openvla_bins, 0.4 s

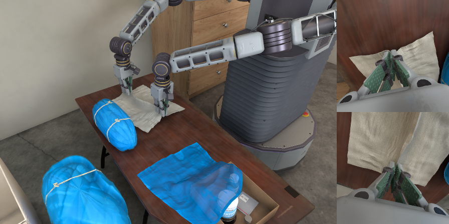R -206 -109 1211, 1 78 63, -67 47 -57, 3. L -30 -6 1079, -4 75 66, -72 44 -54, 2. Camera 724, 0 -77 -63

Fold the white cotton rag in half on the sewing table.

139 105 71 118 125 140 0 136 109 68 115 120 138 0
